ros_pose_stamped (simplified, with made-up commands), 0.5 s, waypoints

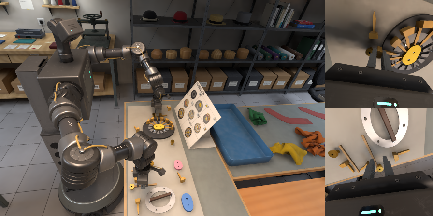R 386 -509 86, 0 0 -100, -18 -98 0, 24. L 549 26 66, 0 0 -100, -3 -100 0, 14. Base. Camera 328 -964 904, 20 77 -61, 98 -20 7
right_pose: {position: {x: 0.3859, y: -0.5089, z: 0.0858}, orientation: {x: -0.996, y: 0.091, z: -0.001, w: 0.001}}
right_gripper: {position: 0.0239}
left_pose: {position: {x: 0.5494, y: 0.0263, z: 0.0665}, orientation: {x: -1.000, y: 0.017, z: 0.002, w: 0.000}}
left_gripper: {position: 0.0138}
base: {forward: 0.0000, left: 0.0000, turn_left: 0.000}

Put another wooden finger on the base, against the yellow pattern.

right_pose: {position: {x: 0.3554, y: -0.5615, z: 0.0682}, orientation: {x: -1.000, y: 0.019, z: 0.000, w: 0.002}}
left_pose: {position: {x: 0.5494, y: 0.0263, z: 0.0667}, orientation: {x: -1.000, y: 0.017, z: 0.002, w: 0.000}}
left_gripper: {position: 0.0080}
base: {forward: 0.0002, left: 0.0000, turn_left: 0.000}
